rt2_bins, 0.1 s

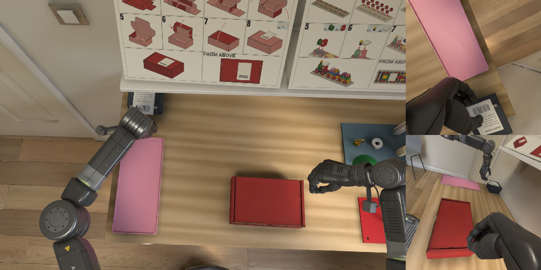R 555 -200 173, -26 9 -96, 26 96 1, 0, tips 15 44 124, 21 54 126, 4 50 125, -13 51 122, -28 53 109. L 680 399 127, 76 36 -53, 48 23 85, 28, tips 15 -25 125, 21 -68 125, 4 -69 125, -13 -69 122, -28 -71 109. Base. Camera 309 81 1163, 32 8 -94, 23 -97 -1

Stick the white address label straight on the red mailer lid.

0 128 128 128 128 128 128 254 128 128 128 128 128 128 128 128 128 128 128 128 128 128 128 129 128 124 128 128 128 181 128 128 128 128 128 128 128 128 128 128 128 128 128 128 128 128 128 128
